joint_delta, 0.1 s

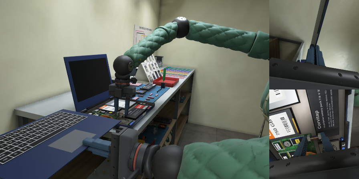R joints 103 3 -116 85 -74 66 -14, 757 207 29, 0 0 -100, -100 0 0, 39. L joints 61 97 -93 122 -57 -40 49, 654 613 89, 100 0 0, 0 0 100, 3. Torso joints 602. Base. Camera 392 999 343, 35 -91 -23, -93 -37 6

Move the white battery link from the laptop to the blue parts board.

R502501503500502502498462 L500499498499493494505497 B500500500
